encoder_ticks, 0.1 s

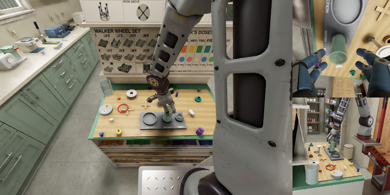R joints -21 27 131 -40 29 41, 600 66 154, 9 -30 -95, 96 29 0, 75, tips 19 -46 147, 18 45 147, -18 45 147, -18 -45 147. Torso joints 546. Base. Head 0 47. Camera 206 190 657, 68 0 -73, 0 -100 0
1815,2355,3540,1589,2380,2511,75,19,-46,147,18,45,147,-18,45,147,-18,-45,147,546,0,0,2048,2049,2584

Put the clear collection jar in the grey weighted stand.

1748,2354,3485,1610,2445,2485,94,18,-57,147,18,56,147,-18,57,147,-18,-56,147,546,0,0,2048,2049,2584
